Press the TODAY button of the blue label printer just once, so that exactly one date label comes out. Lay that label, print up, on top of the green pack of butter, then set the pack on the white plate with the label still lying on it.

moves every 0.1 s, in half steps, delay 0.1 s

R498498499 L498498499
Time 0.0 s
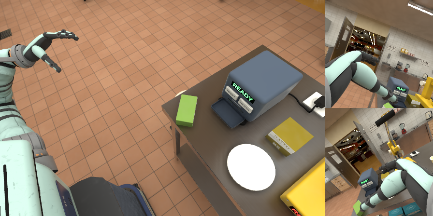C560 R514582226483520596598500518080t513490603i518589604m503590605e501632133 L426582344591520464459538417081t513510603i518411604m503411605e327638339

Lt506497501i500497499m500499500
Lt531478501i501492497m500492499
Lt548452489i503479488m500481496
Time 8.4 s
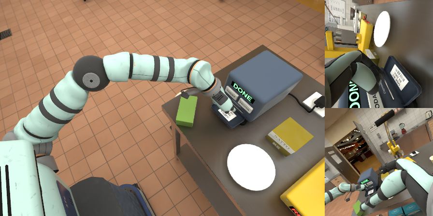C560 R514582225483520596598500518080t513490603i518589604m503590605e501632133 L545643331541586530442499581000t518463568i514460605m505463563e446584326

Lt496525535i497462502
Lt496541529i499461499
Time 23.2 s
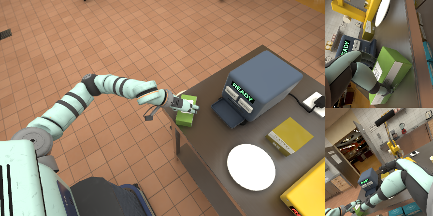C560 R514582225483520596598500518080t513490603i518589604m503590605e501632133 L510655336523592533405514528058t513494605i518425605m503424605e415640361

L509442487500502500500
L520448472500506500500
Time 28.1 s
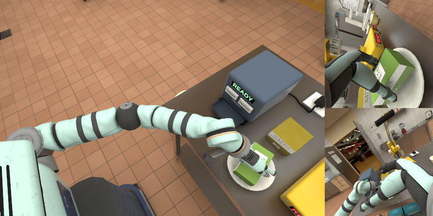C560 R514582225483520596598500518080t513490603i518589604m503590605e501631133 L558647283535592519428513568081t512509604i518413605m503412605e461627317

L482434501
L469432502
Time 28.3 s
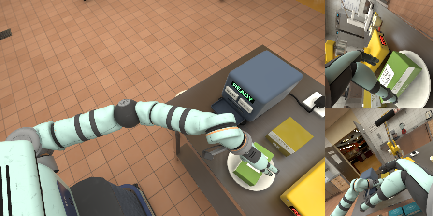C560 R514582225483520596598500518080t513490603i518589604m503590605e501631133 L557640283535592519428513568081t512510603i518411604m503411605e461623317

L456428503
L450426504
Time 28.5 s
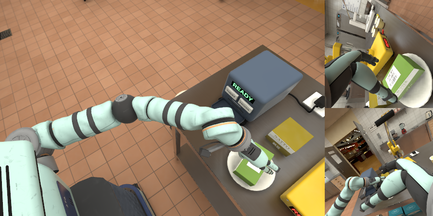C560 R514582225483520596598500518080t513490603i518589604m503590605e501631133 L553633283535592519428513568081t512510603i518411604m503411605e460620319

L450432504
L459448502
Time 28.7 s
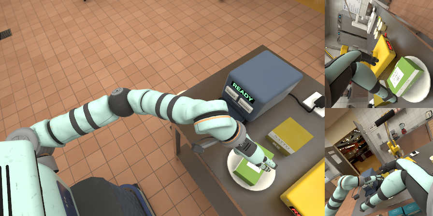C560 R514582225483520596598500518080t513490603i518589604m503590605e501631133 L548625283535592519428513568081t512510603i518411604m503411605e458616323

L472464502
L486480499
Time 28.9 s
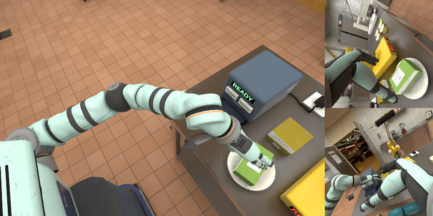C560 R514582225483520596598500518080t513490603i518589604m503590605e501631133 L544620283535592519428514568081t512510603i518411604m503411605e456613326

hold
hold
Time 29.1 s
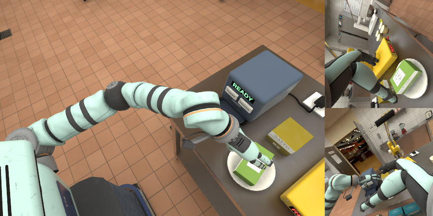C560 R514582225483520596598500518080t513490603i518589604m503590605e501632133 L543619283535592519428513568081t512510603i518411604m503411605e456612327

hold
hold
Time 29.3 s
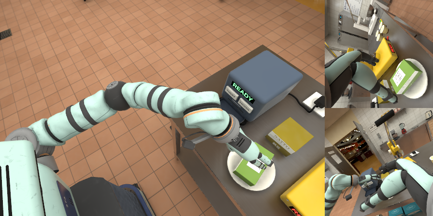C560 R514582225483520596598500518080t513490603i518589604m503590605e501631133 L544619283535592519428513568081t512510603i518411604m503411605e456612326

hold
hold
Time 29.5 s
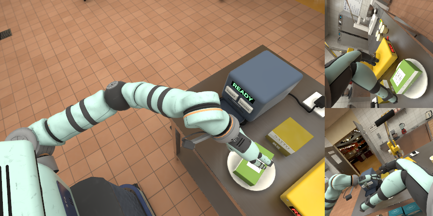C560 R514582225483520596598500518080t513490603i518589604m503590605e501631133 L543619283535592519428513568081t512510603i518411604m503411605e456612326

hold
hold
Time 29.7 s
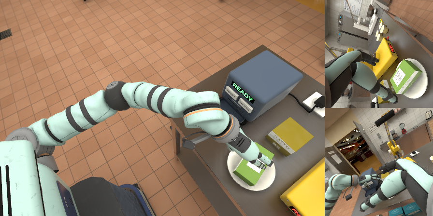C560 R514582225483520596598500518080t513490603i518589604m503590605e501631133 L543619283535592519428513568081t512510603i518411604m503411605e456612326

hold
hold
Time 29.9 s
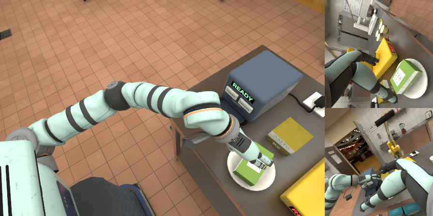C560 R514582225483520596598500518080t513490603i518589604m503590605e501631133 L543619283535592519428513568081t512510603i518411604m503411605e456612326

done
